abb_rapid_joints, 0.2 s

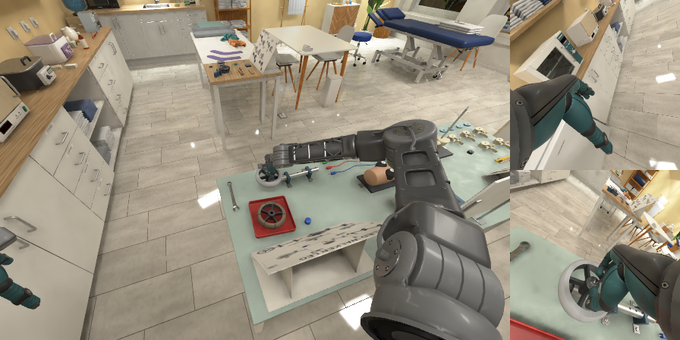R joints 7 90 -36 97 43 -48 83, 453 -629 92, 0 1 -100, 65 -76 -1, 14, tips 17 26 106, 17 67 107, 6 43 72, -10 42 62. L joints 81 25 -62 96 49 -97 58, 600 60 391, 0 0 -100, -100 0 0, 96, tips 15 12 123, 21 -106 124, 4 -106 125, -13 -107 122. Torso joints 523. Head -60 47. Camera 200 -69 767, 35 -59 -73, -86 -51 0
T_ROB_R: MoveAbsJ [7.1,89.8,-36.4,96.8,43.4,-47.9,83.4], vmax, fine, tool0;
T_ROB_R: g_MoveTo 14.5;
T_ROB_R: Set_thumb [16.8,25.6,106.4];
T_ROB_R: Set_index [17.3,67.2,107.1];
T_ROB_R: Set_middle [6.0,42.9,71.6];
T_ROB_R: Set_ring [-10.4,41.5,62.2];
T_ROB_L: MoveAbsJ [80.8,24.7,-61.8,95.7,49.4,-97.3,57.7], vmax, fine, tool0;
T_ROB_L: g_MoveTo 96.0;
T_ROB_L: Set_thumb [15.1,12.0,123.1];
T_ROB_L: Set_index [21.1,-105.7,124.2];
T_ROB_L: Set_middle [4.0,-106.2,125.3];
T_ROB_L: Set_ring [-12.5,-106.9,121.5];
Set_torso [522.6];
Set_head [-59.5,47.0];

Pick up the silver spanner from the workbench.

T_ROB_R: MoveAbsJ [7.2,90.6,-36.3,97.3,44.1,-48.0,83.3], vmax, fine, tool0;
T_ROB_R: g_MoveTo 13.8;
T_ROB_R: Set_thumb [17.2,26.6,106.3];
T_ROB_R: Set_index [17.3,67.1,108.1];
T_ROB_R: Set_middle [6.0,43.2,73.2];
T_ROB_R: Set_ring [-10.4,41.0,65.2];
Set_head [-59.4,47.0];
